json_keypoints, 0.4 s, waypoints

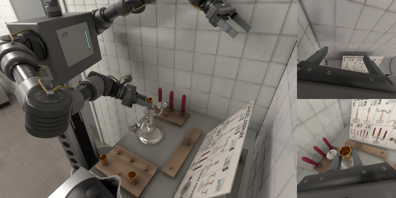R 526 -102 1081, 83 30 -48, 34 -94 0, 30. L 845 2 1371, 75 -40 -53, -46 -89 2, 110. Camera 742 -690 1507, -29 79 -54, 95 31 -5
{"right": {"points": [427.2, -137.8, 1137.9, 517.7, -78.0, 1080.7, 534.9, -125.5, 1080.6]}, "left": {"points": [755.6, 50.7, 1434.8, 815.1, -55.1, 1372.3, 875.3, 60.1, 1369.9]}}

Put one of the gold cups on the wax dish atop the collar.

{"right": {"points": [433.7, -151.3, 1134.8, 518.9, -90.1, 1075.7, 529.0, -107.5, 1075.8]}, "left": {"points": [755.2, 51.4, 1434.8, 815.3, -54.1, 1372.4, 874.9, 61.4, 1369.9]}}
